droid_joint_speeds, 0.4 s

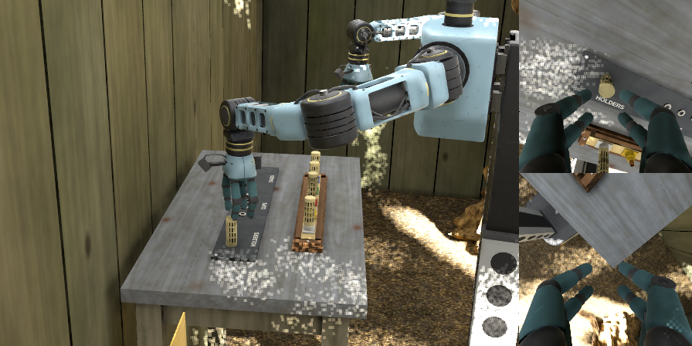R joints 92 98 -96 129 -93 87 -119, 339 -381 179, 0 0 -100, 86 -50 0, 34, tips 18 -25 131, 19 25 131, -19 25 131, -19 -26 131. L joints 75 58 -90 101 -100 79 -12, 471 270 96, 0 -1 -100, 58 -82 0, 36, tips 19 26 131, 19 -26 131, -19 -26 131, -19 26 131. Torso joints 791. Base. Camera -30 1675 734, 29 -89 -35, -95 -31 1

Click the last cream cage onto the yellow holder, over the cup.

[0.00, 0.00, 0.00, 0.00, 0.00, 0.00, 0.00, 0.68, 0.000, 0.000, 0.000, 0.000, 0.000, 0.000, 0.000, 0.000, 0.000, 0.000, 0.000, 0.000, -0.03, -0.03, -0.01, -0.02, -0.02, -0.03, 0.01, 0.68, 0.000, 0.000, 0.000, 0.000, 0.000, 0.000, 0.000, 0.000, 0.000, 0.000, 0.000, 0.000, 0.000, 0.000, 0.000, 0.000]
